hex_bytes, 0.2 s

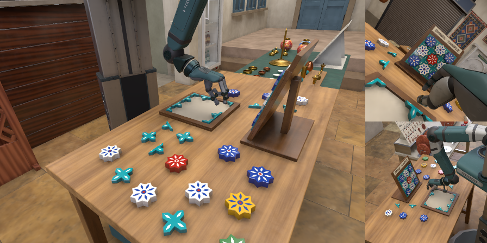R 121 321 705, 32 93 -17, 74 -36 -57, 7, tips 15 31 125, 15 63 126, 6 44 74. Base. Camera 392, -2 49 87, 100 4 0

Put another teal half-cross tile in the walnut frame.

97888984188E75E5B4ED2800800800800800800800800800800800800
